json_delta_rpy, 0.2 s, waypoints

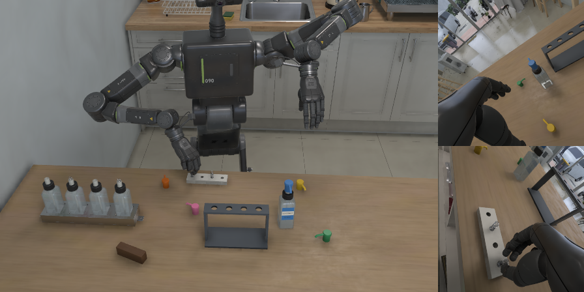R 332 -133 924, 0 0 -100, 77 64 -1, 11, tips 15 34 125, 24 60 126, 6 60 126, -10 40 66, -22 39 59. L 407 276 1187, 0 0 -100, -100 0 0, 96, tips 15 12 123, 21 -106 124, 4 -106 125, -13 -107 122, -28 -104 102. Base. Camera 1732 -91 2014, -82 4 -57, 6 100 -2

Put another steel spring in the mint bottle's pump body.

{"right": {"position": {"x": 0.2, "y": 0.3, "z": -4.8}, "rotation": {"roll": 0.0, "pitch": -0.1, "yaw": 0.0}, "grip": 0.02, "thumb": {"thumb_x": 0.0, "thumb_y": 5.0, "thumb_z": 0.0}, "index": {"index_x": 0.0, "index_y": -5.5, "index_z": 0.0}, "middle": {"middle_x": 0.0, "middle_y": -5.5, "middle_z": 0.0}, "ring": {"ring_x": -0.1, "ring_y": -0.1, "ring_z": 0.1}, "little": {"little_x": 0.5, "little_y": -0.1, "little_z": -0.7}}, "left": {"position": {"x": 0.1, "y": 0.2, "z": 0.0}, "rotation": {"roll": 0.0, "pitch": 0.1, "yaw": 0.0}}, "base": {"forward": -0.1, "left": 0.0, "turn_left": 0.0}}
